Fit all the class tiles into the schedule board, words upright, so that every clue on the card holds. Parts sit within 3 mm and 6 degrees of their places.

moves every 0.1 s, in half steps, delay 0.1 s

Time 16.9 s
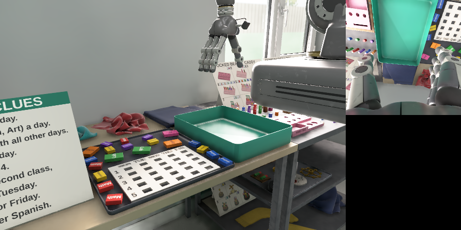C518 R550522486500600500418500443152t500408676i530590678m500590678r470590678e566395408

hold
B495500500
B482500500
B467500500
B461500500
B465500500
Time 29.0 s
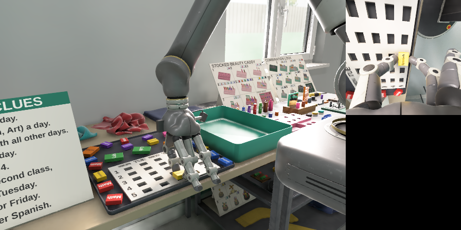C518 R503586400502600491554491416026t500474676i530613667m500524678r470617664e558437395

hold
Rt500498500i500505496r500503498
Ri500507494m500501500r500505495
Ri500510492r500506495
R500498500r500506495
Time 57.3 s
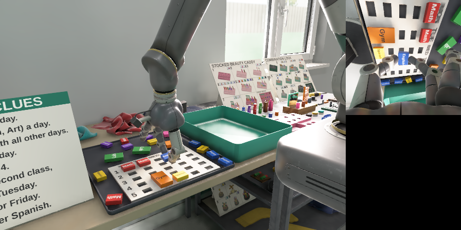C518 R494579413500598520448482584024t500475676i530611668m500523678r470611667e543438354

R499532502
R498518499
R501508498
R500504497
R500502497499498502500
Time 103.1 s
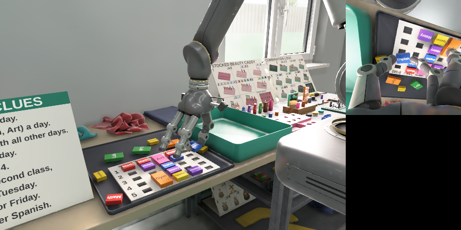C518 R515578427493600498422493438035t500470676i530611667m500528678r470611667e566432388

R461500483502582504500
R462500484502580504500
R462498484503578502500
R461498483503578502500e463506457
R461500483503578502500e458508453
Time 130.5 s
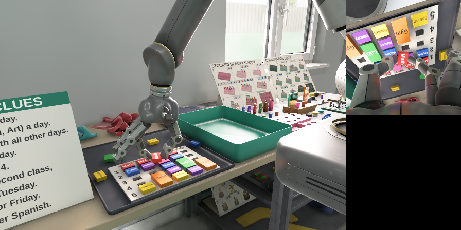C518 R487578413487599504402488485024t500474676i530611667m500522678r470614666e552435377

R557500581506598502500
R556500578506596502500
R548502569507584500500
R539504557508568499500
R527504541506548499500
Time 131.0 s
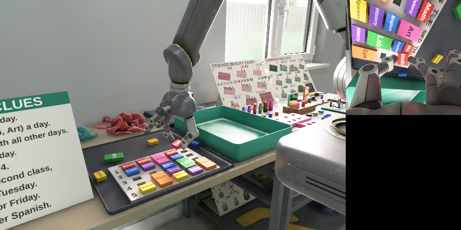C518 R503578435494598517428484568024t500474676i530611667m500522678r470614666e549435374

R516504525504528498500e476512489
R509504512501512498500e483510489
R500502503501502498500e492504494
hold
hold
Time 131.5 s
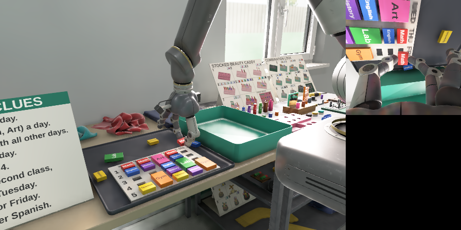C518 R507579441499598520448482584024t500474676i530611667m500522678r470614666e544438372

R501518498498500499500
R501534498497502498500
R500532500
R500520500
R501508498
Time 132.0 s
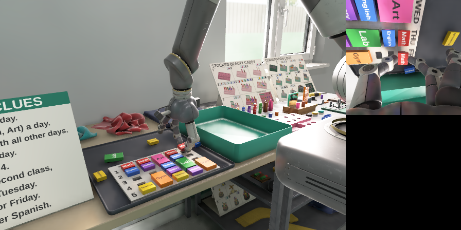C518 R507584441501598519448484584024t500474676i530611667m500522678r470614666e541441374

R500504497
R498502496499500502500
R498502496495500504500m500498499
R500504503485498504500t500501500m500499500
R501504508476498502500t500499500m500501500
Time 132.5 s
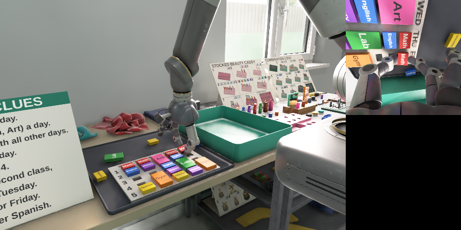C518 R507586440500598518448485584025t500474676i530611667m500522678r470614666e541441376

R501502508483500499500t500497500m500501500
R499500504493500500500t500497500m500502500
hold
R502500501t500499500i500505497m500502500r500504497
Ri500509493r500507494
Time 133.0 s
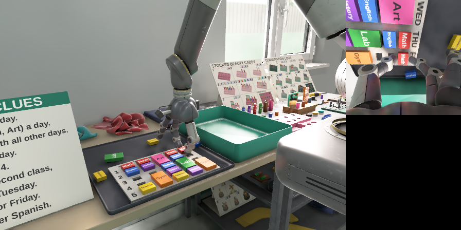C518 R507586442499600506447495585029t500472676i530611667m500524678r470614666e542442384

Ri500510492r500508493
R500496500i500508494m500501500r500507494
R502484501i500505496r500505496
R505472506500498500500t500497500i500503498m500504500
R522474534499488502500t500495500m500506500r500501499
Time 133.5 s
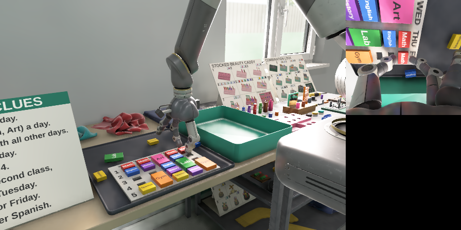C518 R507585442499600506448495585031t500471676i530623658m500526678r470624658e543441383

R538480562496478502500i500501499m500505500
R545494569494476501500
R540502560497478500500r500503497
R523502533
R507500510500496500500
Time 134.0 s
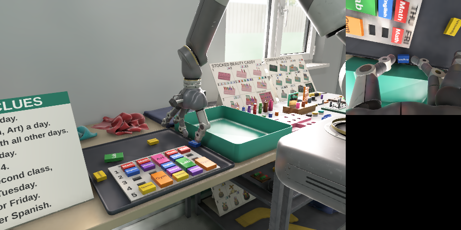C518 R516581455498600503433496575041t500467676i530624657m500531678r470622660e549441393

hold
hold
R500520500
R500538500
R499534502
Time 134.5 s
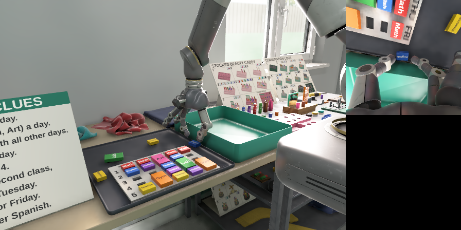C518 R517583457498600503432496573042t500466676i530624657m500531678r470622659e549442394

R500520500502502501500t500505500m500495500r500502498
R501508498
R500504500t500505500m500495500
Rt500501500m500499500
Rt500503499i500497502m500495498r500501499
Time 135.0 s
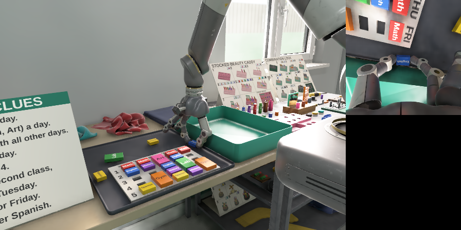C518 R517588457497600503433496574035t500470676i530624657m500528678r470622660e547444397

Ri500493506r500499501
Rt500504499i500493506m500494499r500498502
R500496500i500494505m500495499r500498502
R501476498i500493505r500498502
R500456497500496500500
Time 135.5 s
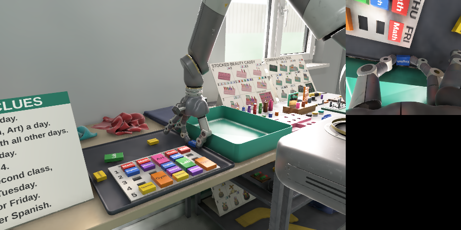C518 R517588457497600503433496574034t500470676i530617663m500527678r470619662e547444397

R498452489502480501500i500495503r500498501
R498462476504460501500
R496480459508436499500r500498501
R493494447510416500500r500495503
R491500443510406503500
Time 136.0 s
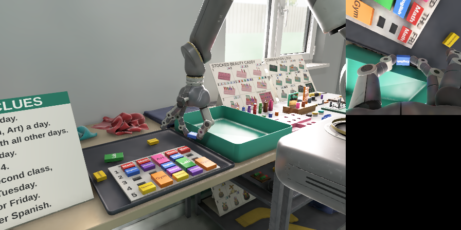C518 R516578451495600506414493550034t500470676i530611667m500527678r470616664e555437390

R492500444511404506500
R495500444510408507500
R494502448506416509500
R495504464504436508500e528494509
R496506479501460506500
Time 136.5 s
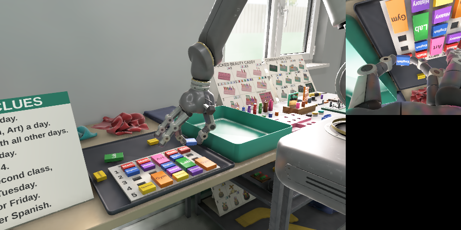C518 R514578436484598507407487465034t500470676i530610667m500527678r470611667e567432389

R497504488500482503500
hold
hold
hold
R503516500498498499500
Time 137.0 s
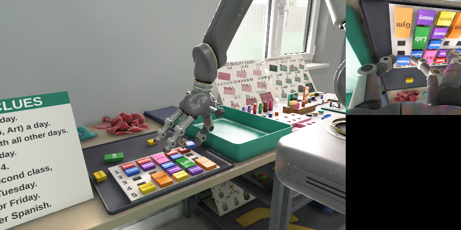C518 R513579433480598505416485448034t500470676i530610667m500527678r470611667e569431390

R503530500
R503530500500498500500
R501520498
R503510500
R502504501
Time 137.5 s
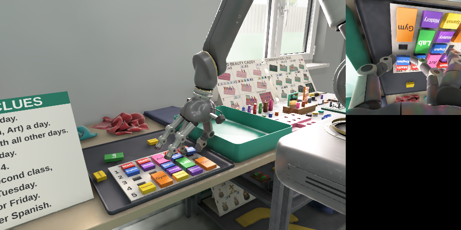C518 R514585433480598504417486447034t500470676i530610667m500527678r470611667e567434394

R503502500498500499500
R506500499495500496500t500503499m500496499r500499501
R502500504490498493500t500501500m500499500r500499500
R498502506484498491500t500499500m500501500r500500499
R496500505488500493500t500497500m500502500r500501499
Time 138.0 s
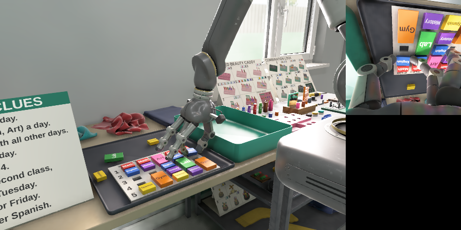C518 R514585433483599501417486447034t500470676i530610667m500528678r470611667e566435396

R498500503495500496500t500496500m500503500
Rr500501500
R498500499i500502499r500501500
Ri500506496r500505497
hold
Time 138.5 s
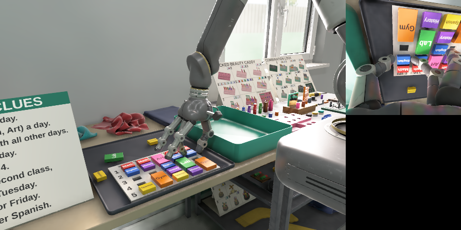C518 R514586433486599495416486447041t500466676i530611667m500531678r470612666e564436398

R500498500i500505496r500505497
R500488500t500501500i500506496r500505496
R498476503t500500499i500506495r500505496
R484474515t500500499i500505496r500504496
R466480532500500497500t500499500i500502498r500505496
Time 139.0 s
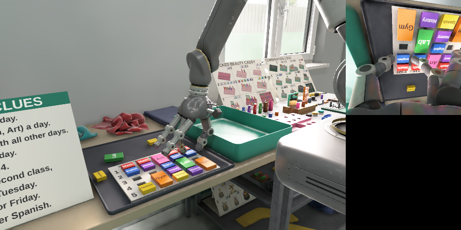C518 R513583434486599495416486447041t500466676i530622660m500531678r470618663e565435396

R443490552502500494500t500500501i500503497r500505496
R424498568502502494500r500505496
R412500576500502493500i500505496r500504496
R412500579502502491500i500505496r500502498
R415502576503502492500r500502498
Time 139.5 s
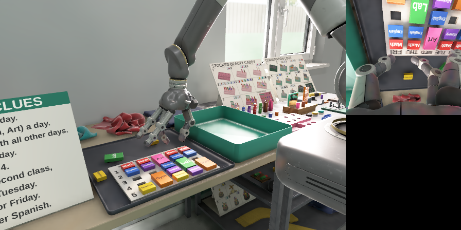C518 R497580449491600496415490448041t500466676i530619662m500531678r470623659e555443403

R420504569504502495500i500504497r500504496e438560526
R442506554502500497500
R463504532503500500500
R482502517503500500500
hold
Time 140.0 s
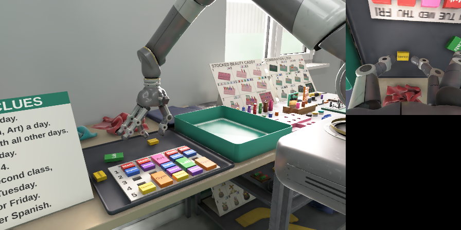C518 R479581465497600497414496449041t500466676i530624658m500531678r470622659e541457410

hold
hold
hold
hold
R500520500
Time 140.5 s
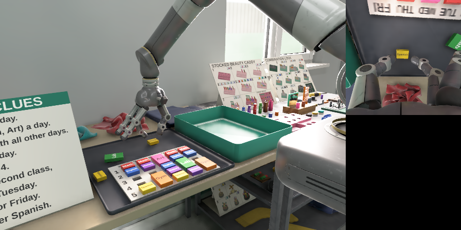C518 R478581465497600498414496448041t500466676i530624658m500531678r470622659e540458410

R500538500
R500536500
R500520500t500505500m500495500r500503498
R501506498t500506500m500494500
R500502500t500506500m500494500
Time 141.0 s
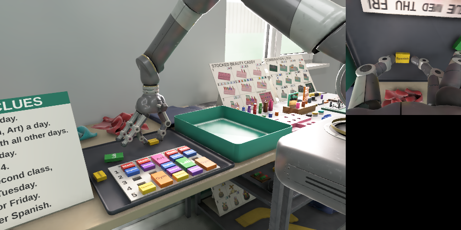C518 R478588465497600498414496448040t500467676i530624658m500530678r470623659e538461412

R500502500t500502499m500498499
Rt500504498i500499501m500495498r500497503
Ri500496503r500493506
Rt500503499i500495504
R500496500i500496504r500495504
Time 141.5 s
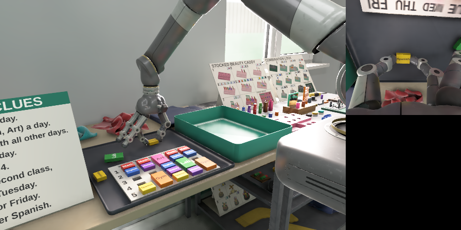C518 R478588465497600498414496448034t500470676i530621660m500528678r470620661e538461412

R500476500502502501500i500494505r500495504
R501454498502504501500i500495504r500495504
R503450490500514500500i500498501
R502462481500530500500
R501480466500552503500
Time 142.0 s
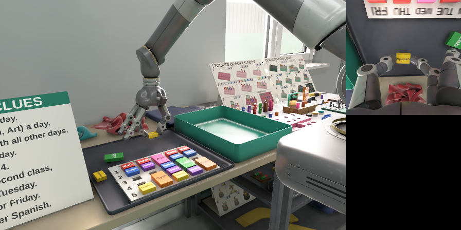C518 R478580464496600499410496456034t500470676i530612667m500528678r470613666e540457409

R504494452502570504500
R506498446503582502500
R505500444504586501500
R505500441504588501500
R503498440504588501500e477486422
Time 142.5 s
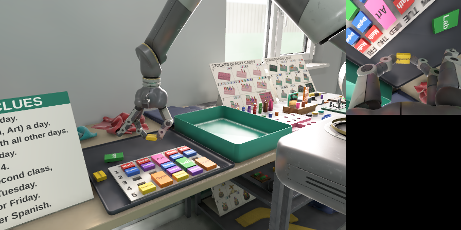C518 R479578450494600505404493526034t500470676i530611668m500528678r470613667e539449394

R504500442506588499500e473492419
R502500444506588499500e474498422
R502500441504588498500e472504424
R503500440505590496500e471512423
R502500438504594495500e471518423
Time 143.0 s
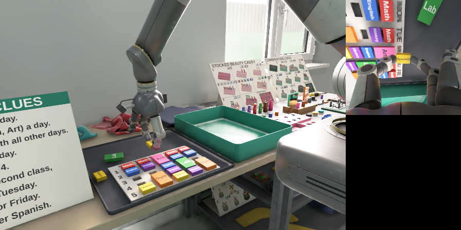C518 R480578434502599511456491590034t500470676i530611668m500528678r470613667e532447373

R503500437504598495500e470524427
R503500437504600495500
R503502437502600494500
R504502438500598493500
R503502447499586494500
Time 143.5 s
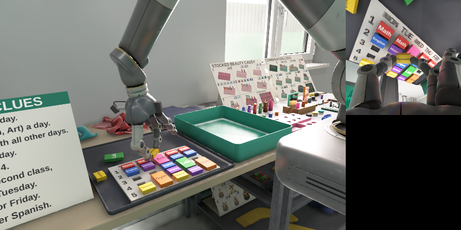C518 R481578417515599506547488587034t500470676i530611668m500528678r470613667e525453354

R501504456499572494500
R503506470498550496500
R502506481498530499500
R502502491498512499500
R501500498498502499500
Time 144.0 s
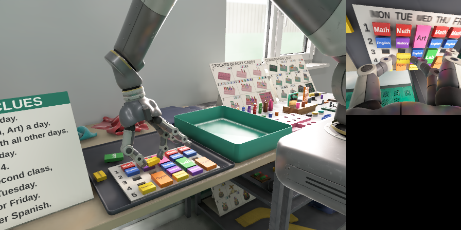C518 R482579407519598496584486553034t500470676i530611668m500528678r470613667e522457347

hold
hold
R502516501500500500500
R500532503
R499532502
